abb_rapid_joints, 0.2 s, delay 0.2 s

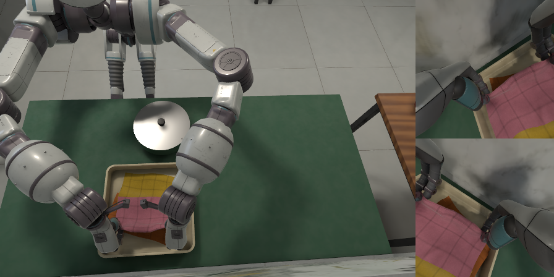R joints 131 10 -95 62 84 -78 51, 907 85 878, -36 0 -93, 93 2 -36, 0, tips 22 53 150, 29 71 154, 6 67 152. L joints -37 141 64 72 99 -66 32, 907 288 879, -35 0 -93, -93 -2 35, 0, tips 23 -52 151, 30 -71 154, 6 -65 152. Torso joints 288. Base. Camera 1017 345 1850, -42 7 -90, 4 100 5
T_ROB_R: MoveAbsJ [130.8,10.2,-95.2,61.6,84.1,-77.9,51.4], vmax, fine, tool0;
T_ROB_R: g_MoveTo 0.0;
T_ROB_R: Set_thumb [21.8,53.3,150.5];
T_ROB_R: Set_index [29.3,70.5,153.6];
T_ROB_R: Set_middle [5.7,67.0,152.1];
T_ROB_L: MoveAbsJ [-37.0,141.2,63.5,72.2,98.6,-66.1,32.3], vmax, fine, tool0;
T_ROB_L: g_MoveTo 0.0;
T_ROB_L: Set_thumb [22.9,-52.0,151.4];
T_ROB_L: Set_index [30.4,-70.8,154.2];
T_ROB_L: Set_middle [6.4,-65.0,152.0];
Set_torso [288.2];
Set_base [0.0,0.0,0.0];

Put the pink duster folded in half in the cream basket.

T_ROB_R: MoveAbsJ [129.6,8.5,-94.7,57.0,84.2,-77.3,48.7], vmax, fine, tool0;
T_ROB_R: Set_thumb [24.8,73.2,141.5];
T_ROB_R: Set_index [28.9,53.4,146.6];
T_ROB_R: Set_middle [6.1,62.5,150.2];
T_ROB_L: MoveAbsJ [-38.7,142.8,63.8,68.5,99.5,-65.6,30.4], vmax, fine, tool0;
T_ROB_L: Set_thumb [24.9,-74.2,141.7];
T_ROB_L: Set_index [29.1,-52.8,146.9];
T_ROB_L: Set_middle [6.7,-60.8,149.9];
Set_base [0.1,-0.1,0.0];
